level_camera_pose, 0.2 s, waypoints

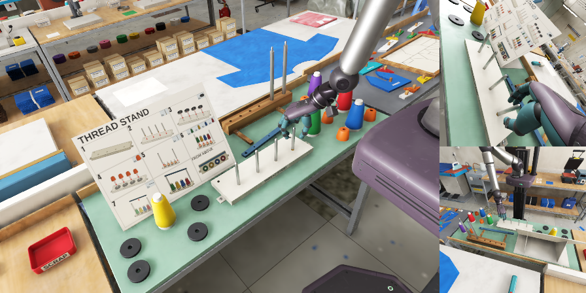R 181 603 744, -2 100 7, -97 -4 24, 31, tips 15 24 124, 24 70 126, 6 70 126, -10 41 63, -22 40 57. Base. Camera 690, -7 64 76, 99 11 0
R545651436498600507403496524031t500500500i500500500m500500500r500500500l500500500 B500500500

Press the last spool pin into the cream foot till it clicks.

R545650436498600505403497524030r500500502l500500502
